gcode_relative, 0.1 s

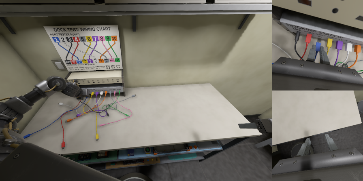R 473 -399 244, 41 14 -90, 34 -94 1, 50. L 528 561 91, 51 21 -84, 37 -93 0, 15. Base. Camera 129 24 655, 70 21 -69, 29 -96 0

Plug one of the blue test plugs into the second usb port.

T2 G91 G1 X2.9 Y0.9 Z0.4 A0.0 B0.0 C0.0 S0.1
